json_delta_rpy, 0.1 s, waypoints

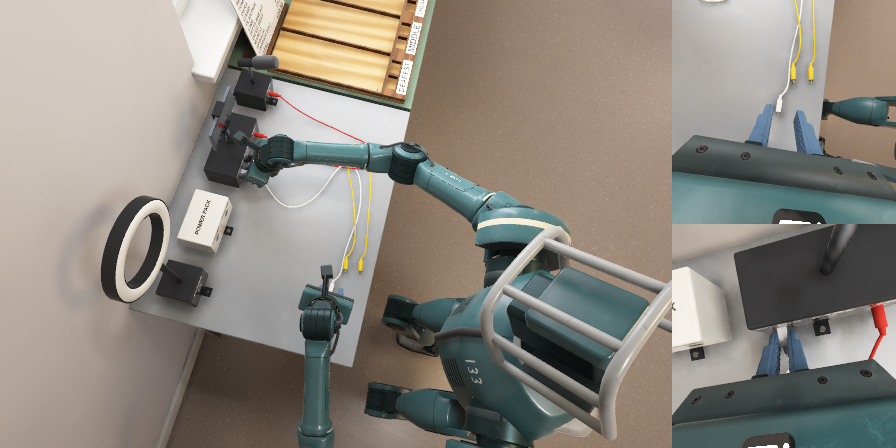R 686 -335 845, 50 -2 -87, -1 -100 2, 12. L 388 -68 898, -4 -50 -86, -100 8 0, 30. Base. Camera 381 148 1985, 3 -33 -94, -97 -24 5

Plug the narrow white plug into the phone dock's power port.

{"right": {"position": {"x": 14.4, "y": -0.5, "z": -0.1}, "rotation": {"roll": 0.0, "pitch": -2.1, "yaw": 0.0}, "grip": 0.00}, "left": {"position": {"x": 2.1, "y": -0.2, "z": -1.4}, "rotation": {"roll": -0.2, "pitch": 0.0, "yaw": 0.0}}, "base": {"forward": 0.1, "left": 0.0, "turn_left": 0.0}}
